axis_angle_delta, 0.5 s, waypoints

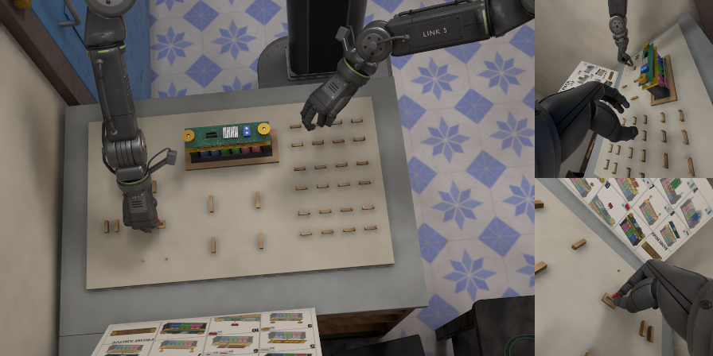R 585 -435 45, 1 0 -100, 100 1 1, 0, tips 13 30 105, 14 42 105, 5 37 54, -8 34 49, -18 33 44. L 424 -79 142, 19 -11 -98, -52 83 -20, 33, tips 13 -17 105, 20 -63 105, 5 -62 106, -8 -34 55, -18 -33 50. Base. Camera 961 -153 1364, -32 -3 -95, 7 100 -6

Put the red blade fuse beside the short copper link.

right position: -3.2 2.8 3.5; rotation: -0.03 0.03 -1.00 1.7; gripper: 0.0; thumb: 0.2 1.3 -0.5; index: 0.1 -0.5 -0.2; middle: 0.0 0.1 -0.2; ring: -0.1 0.1 -0.2; little: 0.0 0.1 -0.1
left position: 0.0 0.0 0.0; gripper: 3.3; thumb: 0.1 0.0 0.0; index: 0.1 0.0 0.0; ring: 0.0 0.0 -0.1; little: -0.1 0.0 -0.1
base: 0.0 0.0 0.0
